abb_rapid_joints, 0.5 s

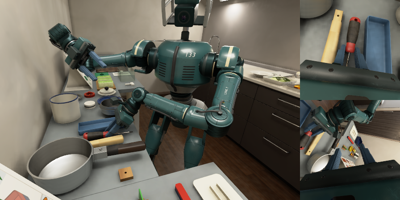R joints 68 59 -39 101 128 -86 29, 426 -191 1129, -2 82 -57, -30 54 79, 52. L joints 65 4 -86 101 -148 70 55, 424 -167 871, 48 -47 -74, -70 -72 0, 26. Torso joints 356. Base. Camera 859 244 1280, -82 -41 -40, -47 88 3
T_ROB_R: MoveAbsJ [68.4,59.3,-38.6,100.9,127.6,-86.3,29.5], vmax, fine, tool0;
T_ROB_R: g_MoveTo 51.8;
T_ROB_L: MoveAbsJ [65.1,4.0,-86.4,101.1,-147.7,69.8,55.0], vmax, fine, tool0;
T_ROB_L: g_MoveTo 25.6;
Set_torso [355.6];
Set_base [0.0,0.0,0.0];

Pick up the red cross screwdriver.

T_ROB_L: MoveAbsJ [67.3,4.3,-84.1,104.2,-145.0,73.3,55.1], vmax, fine, tool0;
T_ROB_L: g_MoveTo 0.3;
